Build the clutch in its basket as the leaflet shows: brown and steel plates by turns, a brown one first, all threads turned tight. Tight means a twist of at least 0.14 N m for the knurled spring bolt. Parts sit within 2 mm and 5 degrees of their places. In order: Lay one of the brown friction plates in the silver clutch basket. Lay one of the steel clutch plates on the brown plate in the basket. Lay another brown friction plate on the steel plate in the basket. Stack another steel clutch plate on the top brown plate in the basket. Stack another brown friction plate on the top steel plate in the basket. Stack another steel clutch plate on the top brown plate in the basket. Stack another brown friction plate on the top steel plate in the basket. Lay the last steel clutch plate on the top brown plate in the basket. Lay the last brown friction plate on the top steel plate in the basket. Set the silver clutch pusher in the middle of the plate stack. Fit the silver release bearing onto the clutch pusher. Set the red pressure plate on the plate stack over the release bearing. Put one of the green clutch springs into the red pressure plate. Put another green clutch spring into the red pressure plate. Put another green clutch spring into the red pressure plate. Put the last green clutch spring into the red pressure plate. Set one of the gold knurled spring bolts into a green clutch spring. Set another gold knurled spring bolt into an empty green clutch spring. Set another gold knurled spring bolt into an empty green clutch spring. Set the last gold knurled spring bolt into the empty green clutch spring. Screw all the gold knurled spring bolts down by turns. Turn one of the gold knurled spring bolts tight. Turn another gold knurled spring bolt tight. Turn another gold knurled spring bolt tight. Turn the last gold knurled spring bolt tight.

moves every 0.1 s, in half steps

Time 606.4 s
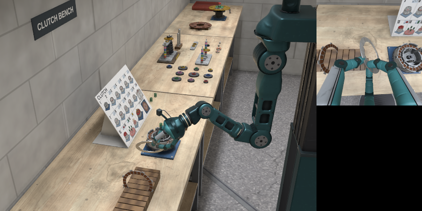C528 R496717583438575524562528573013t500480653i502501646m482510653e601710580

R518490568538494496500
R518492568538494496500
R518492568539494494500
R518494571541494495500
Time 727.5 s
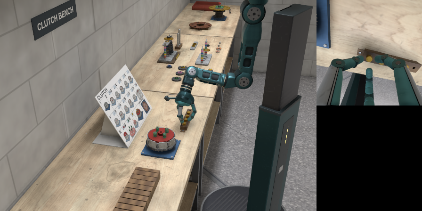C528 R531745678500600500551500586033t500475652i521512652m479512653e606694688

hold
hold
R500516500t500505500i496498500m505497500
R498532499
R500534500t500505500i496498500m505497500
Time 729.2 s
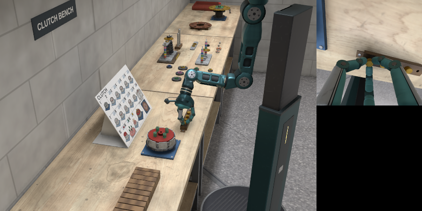C528 R531749678500600500551500586015t500485652i514508652m487508652e606694688

R468448453
R457452430498498499500
R452458415498498499500
R448458410
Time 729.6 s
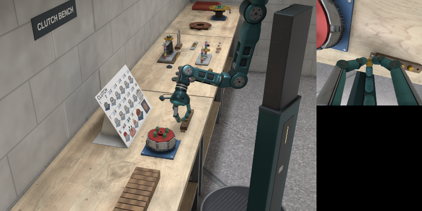C528 R524738665501600499550500587015t500485652i514508652m487508652e596693686

R448454410502500501500
R446448413
R448448414501502503500
R454454420
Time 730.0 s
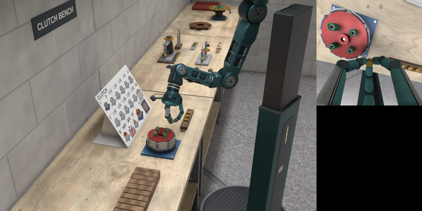C528 R513728647501600500550499586015t500485652i514508652m487508652e582689680

R461464427499502502500
R474492455
R489516481
R499520497
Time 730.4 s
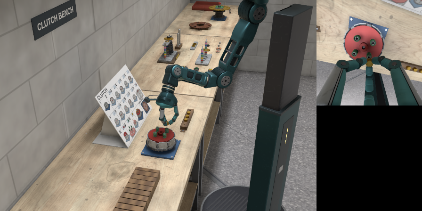C528 R507726636500600500551500586015t500485652i514508652m487508652e575686674

hold
hold
hold
hold
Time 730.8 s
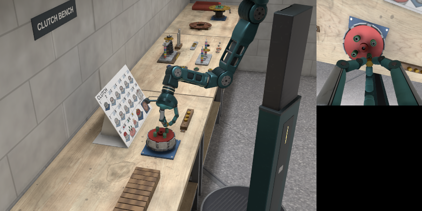C528 R507727637500600500551500586015t500485652i514508652m487508652e576686675

hold
hold
R500506500
R501514498
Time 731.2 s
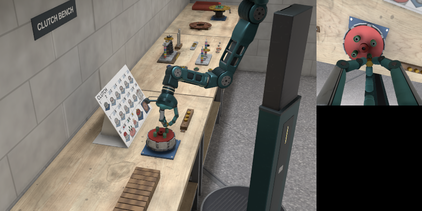C528 R507727637500600500551500586015t500485652i514508652m487508652e576686675

R501520498
R501518498
R500512500
R500504500
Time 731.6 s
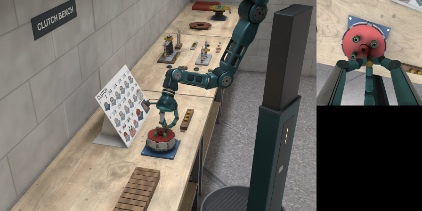C528 R507730636500600500551500586015t500485652i514508652m487508652e577686675

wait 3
Rt500505498i493496497m507496497
R500502500t500499500i499500500m501500500
R500500500i501500500m499500500
R500496500t500499500i501501500m499501500
R503478507t500498500i502501500m498501500
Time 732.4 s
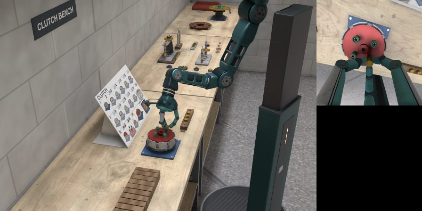C528 R507729636500600500551500586019t500483652i516509653m485509653e577686675

R507462519497500501500t500498500i502501500m498501500
R523468550493500503500t500494500i505503500m494503500
R539488580492498502500t500494500
R549514593492498502500
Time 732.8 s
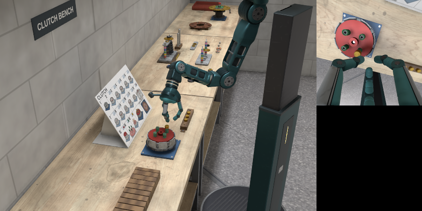C528 R512724648498600495551505586030t500476652i520512652m480512653e581689680

R552532593m498501500
R550548589500498500500
R546552587503498499500
R544554587504500498500
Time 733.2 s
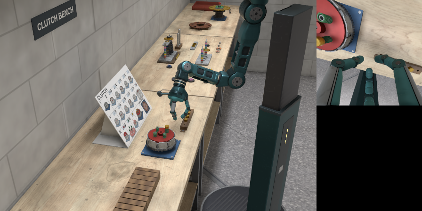C528 R522734666498600494550506587032t500476652i521512653m479512653e595693686

R544552587507502497500
R545548586507502497500
R544542580507502497500
R537532564506502499500
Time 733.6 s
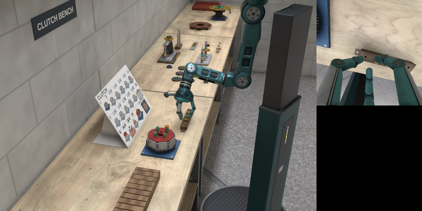C528 R531743683500600498551502586032t500476652i521512653m479512653e604694688

R529522544506502499500
R515512521
R505504508
hold
hold
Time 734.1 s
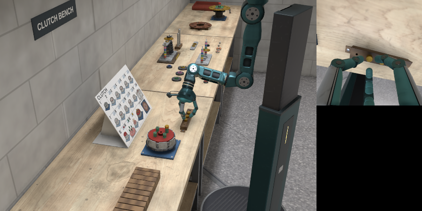C528 R534745688500600500552500586032t500476652i521512653m479512653e607694688

hold
hold
hold
R497516501t500504500i496497500m505497500
R497530501
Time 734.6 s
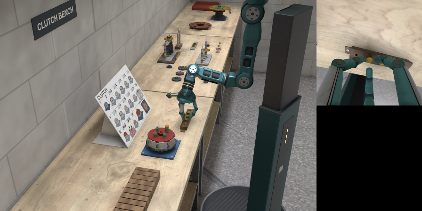C528 R534746688500600500552500586031t500477652i520512653m480512653e607694688

R499532502t500504500i495497500m505497500
R500522500t500504501i495497500m505497500
R500512500t500504501i495497500m505497500
Rt500505500i495497500m503498500
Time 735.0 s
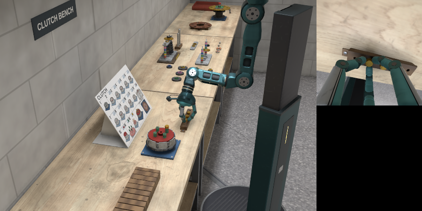C528 R534751688500600500552500586018t500482653i515508653m485509653e607694688

Rt500506499i499500499m500500499
Rt500505498i494497497m506496497
Rt500508496i489494494m512493494
Rt500510494i484491491m516491491
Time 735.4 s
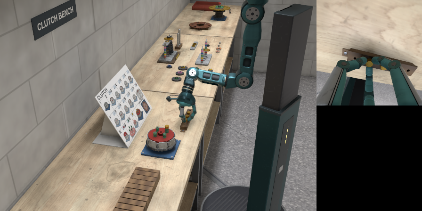C528 R534751688500600500552500586015t500485653i514508653m486508653e607694688

hold
Ri485492492m515492492
Ri486492492
hold
R500498500
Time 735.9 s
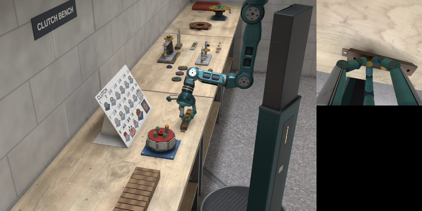C528 R534751688500600500552500586015t500485652i513508652m486508652e607694688

R500484500
R495464497
R480452480498496499500
R459452457498492499500
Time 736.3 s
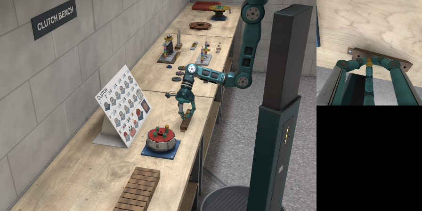C528 R532745686500600500551500586015t500485652i513508652m486508652e606694688

R443458433498488499500
R436464418498486499500
R435468413498486499500
R435466413500488500500
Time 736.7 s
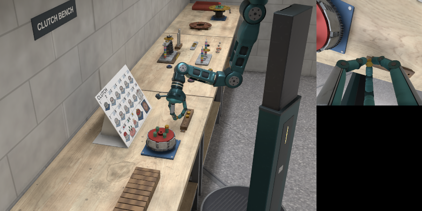C528 R518737669501600499542500591015t500485652i513508652m486508652e592692687

R434462415499488502500
R433460419501488503500t500510496i485493492m515493492
R432458421501488503500i485493492m515493492
R432456421500488500500i485493492m515493492
